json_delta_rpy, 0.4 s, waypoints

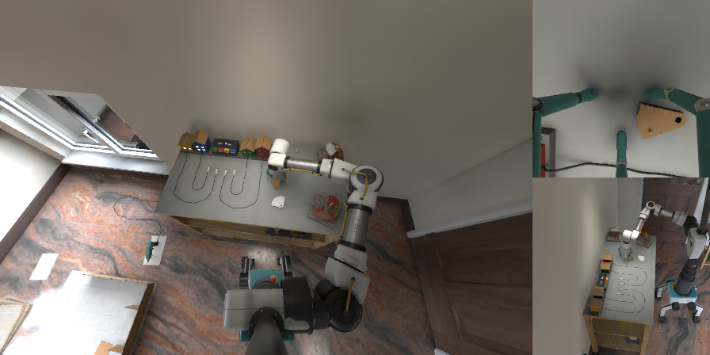R 653 -88 15, 7 -4 -100, -86 50 -8, 73, tips 0 -43 200, 37 22 200, -37 22 200. Base. Camera 146 -7 965, 46 0 -89, -2 -100 0

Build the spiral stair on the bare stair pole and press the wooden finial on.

{"arm": {"position": {"x": -5.6, "y": 2.2, "z": 24.9}, "rotation": {"roll": 0.1, "pitch": 0.3, "yaw": 4.5}, "grip": 0.37, "thumb": {"thumb_x": 0.0, "thumb_y": 5.0, "thumb_z": 0.0}, "index": {"index_x": -3.6, "index_y": -3.0, "index_z": 0.0}, "middle": {"middle_x": 3.7, "middle_y": -3.2, "middle_z": 0.0}}}
